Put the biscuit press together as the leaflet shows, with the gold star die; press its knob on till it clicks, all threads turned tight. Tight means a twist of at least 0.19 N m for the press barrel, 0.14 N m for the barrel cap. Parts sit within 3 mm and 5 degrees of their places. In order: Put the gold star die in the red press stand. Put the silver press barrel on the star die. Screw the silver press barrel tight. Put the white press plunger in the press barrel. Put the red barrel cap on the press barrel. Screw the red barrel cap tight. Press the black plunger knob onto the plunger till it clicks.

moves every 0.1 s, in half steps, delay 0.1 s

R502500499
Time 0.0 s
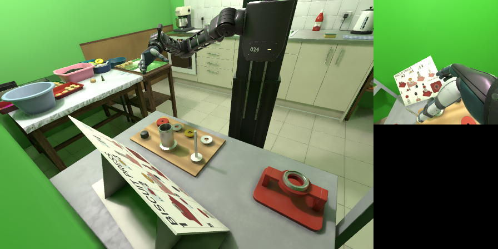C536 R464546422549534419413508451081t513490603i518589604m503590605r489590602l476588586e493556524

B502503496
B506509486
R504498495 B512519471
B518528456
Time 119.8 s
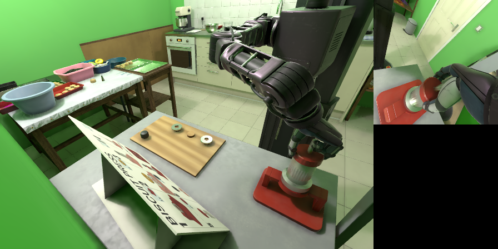C536 R565575323500600501598501478054t513507605i521572605m505573605r492533549l482533544e522527388

R499500502497604501500
R500500500500604500500t501516499r500501499l500501499
R500500500500596500500
R499500502500588500500e516410505
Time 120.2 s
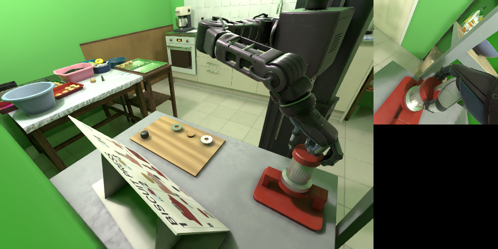C536 R565575323500600500562501421054t513507605i521573605m505574605r492534548l482534543e516517396

R501502503500586500500e512454500
R499502502500594500500t500515499r499501499l500501500e510496490
R499502502500602500500e516522477
R499500502500608500500e523546465
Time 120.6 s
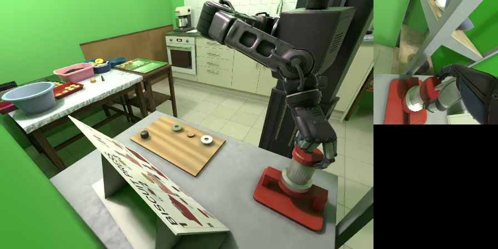C536 R565575323500600500514500401053t513507605i521573605m505574605r492535547l482534543e518511395

R499500502500608500500e535546456
R499500502500608500500r500501500e554510450
R501500503501604503500e581452448
R501500503501588503500e591426455
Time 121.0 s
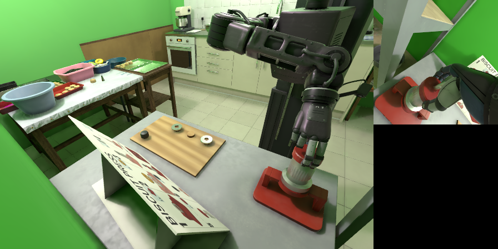C536 R565575323501600500445500416054t515507605i521572605m505573605r491535547l482535543e524517387

R501500503501566503500t498510500i498493500m500494500e581434468
R500500504500538500500t500502500i500499500m500499500
Rt500499500i500502500m500502500
Rt500497500i500504500m500504500
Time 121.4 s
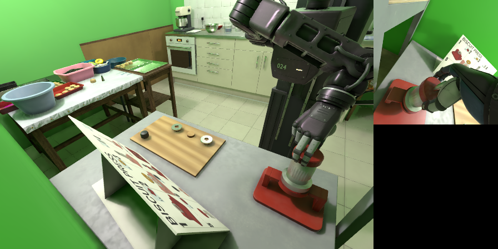C536 R565575323500600499417499444056t515505605i521574605m505574605r491536547l482535543e539506381

R501500503503492499500t499495500i500506500m500506500r500499501l500500501
R502500501502472501500t498494500i499505500m500504500r500499504e475508511
R503500499500448500500t499496500i499503500r500499503l501498505e445530523
R502500501500422500500t499499500r500498503l500499503e416564537
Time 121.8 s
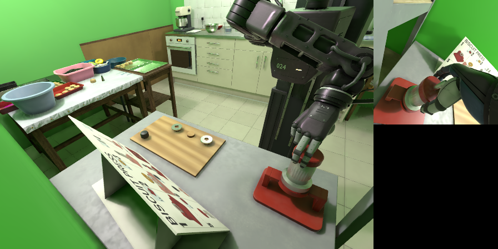C536 R565575323500600500428500431067t514499605i521579605m505579605r491534550l482534545e534508383

R499500502499404497500r500499504e407584548
R499500502498396499500l500500501e414574557
R499500502498392499500r500501503
R502498501500392500500r500500502l500500501
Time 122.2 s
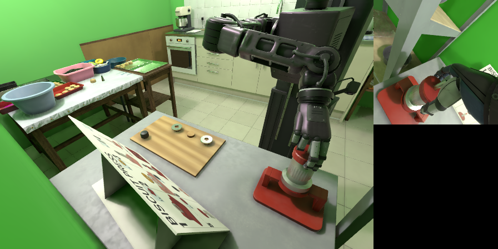C536 R565576324500600501486501401067t513499605i520580605m505579605r492533554l482533548e518521392

R502498501500394500500l500500501
R501498498499396497500r500500501l500500501
R501498498499398497500l501499502
R502498497499398497500
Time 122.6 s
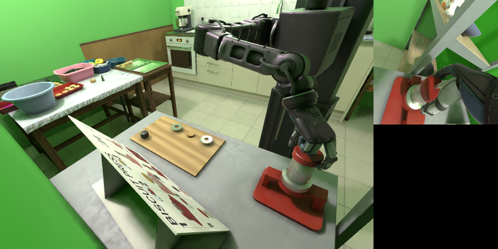C536 R565576324499600501554501416067t513499605i520580605m505579605r492533555l482533549e514525397

R504500498498398499500
R503500499498394499500e538540458
R503500499500396500500t499503500i500496500m500495500e552506449
R503498499500410500500e557478445
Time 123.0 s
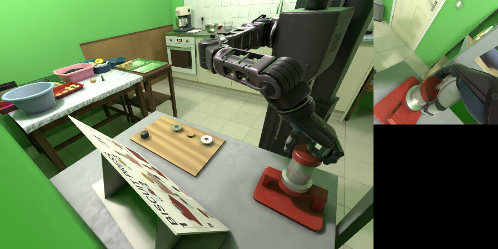C536 R564576324500600500595500469066t513500605i520579605m505578605r492534556l482533550e520532390

R504498500500428500500i500496500m500495500e554474455
R502498501497456501500t500503500i500496500m500501500
R502498501499480502500i500496500e517488487
Rt500503500i500496500
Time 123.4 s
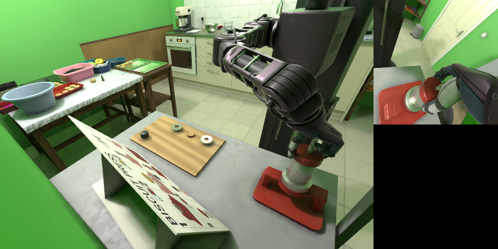C536 R565575323500600500600500503059t513503605i520574605m505576605r492534556l482533550e527529384

Rt500503500i500501500
R500500500500502500500i500501500
Rt500499500
Rt500503500i500496500m500497500
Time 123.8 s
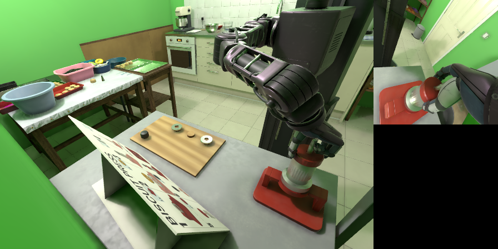C536 R565575323500600500600500503058t513505605i520575605m505577605r492534556l482533550e527528384

Rt500509500i499493500m500494500r500500498l500500498
Rt501514499i499491500m500492499l501500498
R502500501500512500500r500500497
R502500501500532500500t501514499i499490500m500493499l501500498
R502500501500560500500t500515498m500493499r500500498
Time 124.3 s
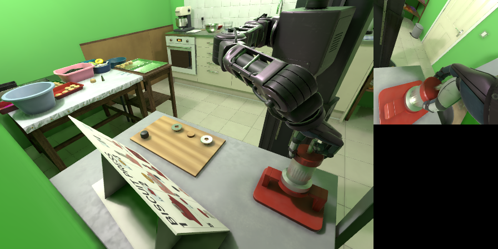C536 R565576323500600500600500494054t513507605i520573605m505574605r492534553l483533548e525528386

R502500501500584500500r500500498l500500498e443494550
R502500501500598500500r500500498l500500498
R502500501500604500500e462454542
R500498500500600500500t501514499r500500498l500500498
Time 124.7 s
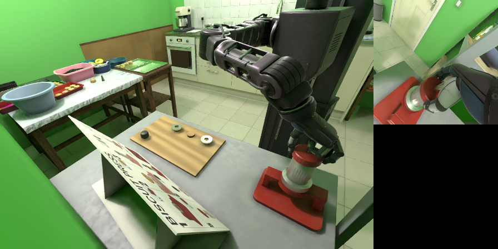C536 R565576324500600501583501445054t513507604i520573605m505574605r492533551l482533546e518526392

R500498500498590499500
R502500501499584502500e518426501
R501500503502590501500t500514499r500501498l500501499e513476494
R500500500502600501500
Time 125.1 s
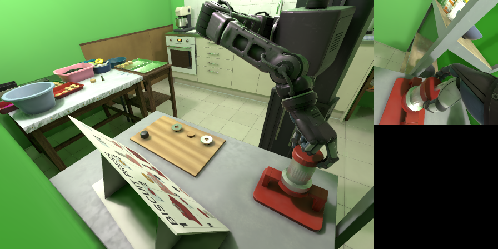C536 R565576324500600501529501404054t512508604i520574605m505575605r492533549l482533544e518511395

R500500500499606502500e517542471
R500500500498608503500e528552460
R500500500499608502500
R499500502502606501500e575468446
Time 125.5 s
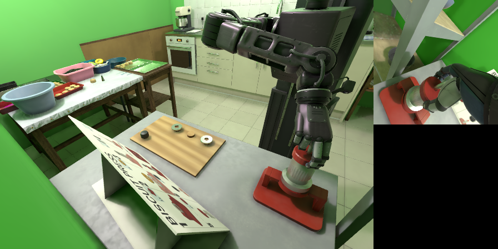C536 R565576323501600500459500409054t514507605i521573606m505574605r492534548l482534543e523519388

R499500502502594501500e590424453
R499500502501576503500t499512499i499492500m500494500r500501499l500501500e588422463
R499498502499548502500t499505500i500497500m500498500e559456479
R498498503500522500500t500499500i500501500m500501500r500499500l500499500
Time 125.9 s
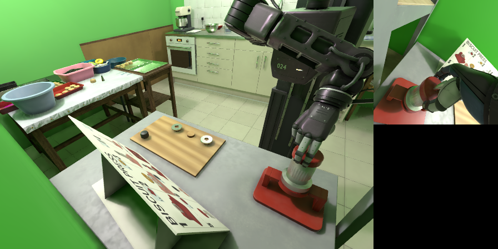C536 R565576323500600500420500440054t514507605i521573606m505574605r492535548l482534543e536508382

R498500503t500497500i500503500m500503500r500499501l500499500
R501500503500498500500t500496500i500505500m500505500
R502500501500480500500t499494500i499506500m500505500r500500502l500500502
R502500501500458500500t499495500i499503500m500503500r500501504l501499503e458522517
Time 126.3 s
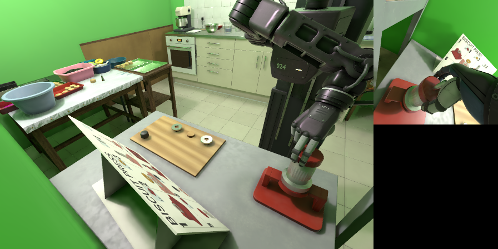C536 R565576324500600500418500443062t514503605i521577606m505578605r492534548l482533543e539506381

R502500501500432500500t499497500m500501500r500500504l501499505e424554532
R499500502501410498500e408580544
R499500502500398500500e408580555
R499500502498394499500r500500502l500501502
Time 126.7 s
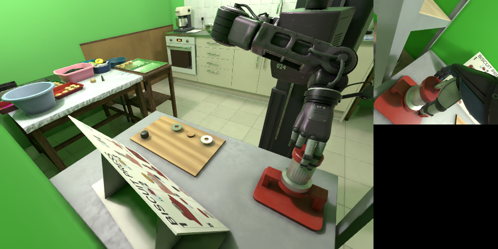C536 R565576324500600501454501411068t513499605i520579606m505579605r492534552l482532548e527514386

R502500501498394499500l500500501
R502498501500394500500l500500501
R503498499498396499500r500500502l500500501
R501498498499400497500
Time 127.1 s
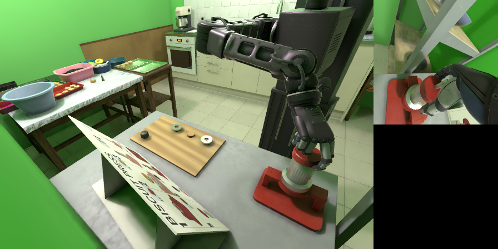C536 R565576324499600501532501405068t513499605i520579606m505579605r492534554l482533550e514522396

R501498498499400497500
R502498497499400497500
R504498498500396500500
R503500499500396500500e547524451
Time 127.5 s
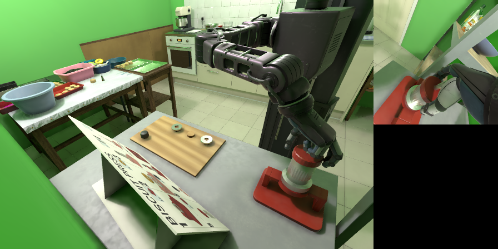C536 R565576324500600500579500438068t513499605i520579606m505579605r492534556l482533550e515529396

R504500500500402500500t500505500i500496500m500495500e555494449
R504498500498418499500e556478447
R503498499498442499500i500496500m500495500e545478462
R502500501499470502500t499504500i500496500m500495500
